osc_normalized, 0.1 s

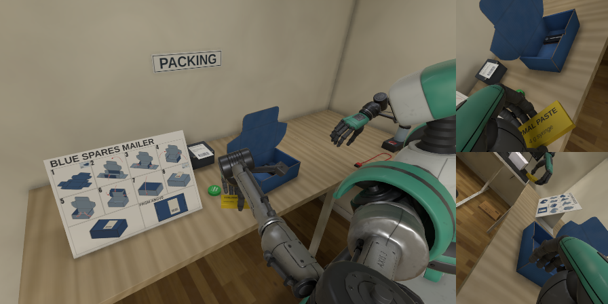R 374 -284 970, 17 23 -96, 13 96 25, 68, tips 15 5 124, 21 88 125, 4 88 125, -12 88 121, -28 90 109. L 373 303 977, -3 -2 -100, -76 65 1, 37, tips 14 -19 125, 20 -71 125, 4 -71 125, -12 -70 121, -28 -69 109. Base. Camera -2 669 1456, 66 -55 -52, -63 -78 3

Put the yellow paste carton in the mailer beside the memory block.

[0.000, 0.000, 0.000, 0.000, 0.000, 0.000, -0.42, 0.000, 0.000, 0.000, 0.000, 0.000, 0.000, 0.000, 0.000, 0.000, 0.000, 0.000, 0.000, 0.000, 0.000, 0.000, 0.071, -0.127, -0.027, 0.000, -0.006, -0.092, 0.53, 0.000, 0.000, 0.000, 0.000, 0.000, 0.000, 0.000, 0.000, 0.000, 0.000, 0.000, 0.000, 0.000, 0.000, 0.000, 0.000, 0.000, 0.000]
